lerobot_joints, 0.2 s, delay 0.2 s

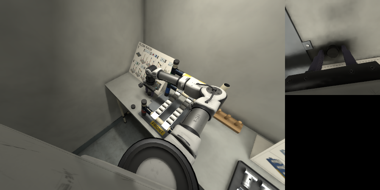R joints 35 90 -100 96 -91 80 -89, 756 119 16, 0 0 -100, 50 86 0, 50. Torso joints 683. Base. Camera 243 23 619, 61 19 -77, 29 -96 0
{"j1.pos": 34.5, "j2.pos": 89.6, "j3.pos": -100.3, "j4.pos": 95.7, "j5.pos": -91.1, "j6.pos": 79.8, "j7.pos": -88.5, "grip.pos": 46, "t1.pos": 682.8, "forward.pos": 0.0, "left.pos": 0.0, "turn_left.pos": 0.0}

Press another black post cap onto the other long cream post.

{"j1.pos": 34.5, "j2.pos": 89.6, "j3.pos": -100.3, "j4.pos": 95.7, "j5.pos": -91.1, "j6.pos": 79.8, "j7.pos": -88.5, "grip.pos": 20, "t1.pos": 682.8, "forward.pos": 0.0, "left.pos": 0.0, "turn_left.pos": 0.0}
